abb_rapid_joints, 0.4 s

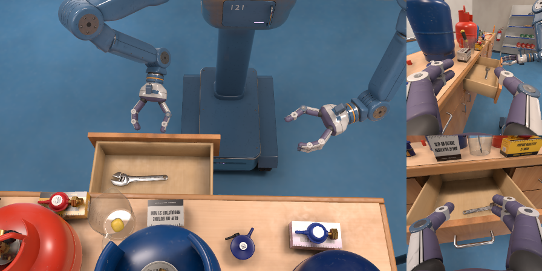R joints 112 50 142 -29 89 54, 450 -316 197, 91 -9 -40, -10 -100 1, 70, tips 0 -46 146, 12 41 147, -12 40 147. L joints 136 33 111 74 -64 -68, 551 133 378, 33 -94 -12, -94 -33 -2, 74, tips 0 46 145, 12 -45 147, -12 -45 147. Torso joints 774. Camera 1041 -126 1376, -43 -1 -90, -2 100 0
T_ROB_R: MoveAbsJ [112.3,50.1,142.2,-28.7,88.8,54.2], vmax, fine, tool0;
T_ROB_R: g_MoveTo 69.6;
T_ROB_R: Set_thumb [0.0,-46.1,145.9];
T_ROB_R: Set_index [11.5,40.8,146.8];
T_ROB_R: Set_middle [-11.5,40.3,146.6];
T_ROB_L: MoveAbsJ [136.2,32.7,110.9,74.4,-64.4,-67.5], vmax, fine, tool0;
T_ROB_L: g_MoveTo 74.3;
T_ROB_L: Set_thumb [0.0,46.4,145.4];
T_ROB_L: Set_index [11.5,-44.9,146.7];
T_ROB_L: Set_middle [-11.5,-45.2,147.0];
Set_torso [774.3];

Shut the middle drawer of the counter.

T_ROB_R: MoveAbsJ [92.7,43.7,136.6,-38.3,99.6,59.8], vmax, fine, tool0;
T_ROB_R: g_MoveTo 70.4;
T_ROB_R: Set_thumb [0.0,-44.0,145.8];
T_ROB_R: Set_index [11.5,43.1,146.8];
T_ROB_R: Set_middle [-11.5,42.8,146.6];
T_ROB_L: MoveAbsJ [135.9,32.6,110.6,74.5,-64.6,-67.4], vmax, fine, tool0;
T_ROB_L: g_MoveTo 75.0;
T_ROB_L: Set_thumb [0.0,46.4,145.3];
T_ROB_L: Set_index [11.5,-45.2,146.6];
T_ROB_L: Set_middle [-11.5,-46.4,146.6];
